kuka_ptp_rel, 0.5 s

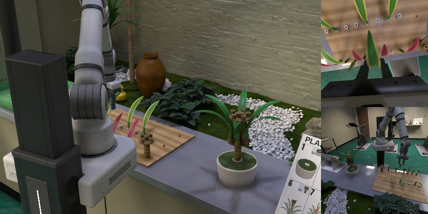R joints -28 40 109 0 30 45, 509 238 190, 0 0 -100, -29 -96 0, 29. Torso joints 484. Base. Camera -988 -831 999, 80 44 -41, 47 -88 -2

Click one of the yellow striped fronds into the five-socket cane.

PTP_REL {A1 10.57, A2 -15.40, A3 7.49, A4 -0.97, A5 7.44, A6 12.73}
GRIP(0.1)
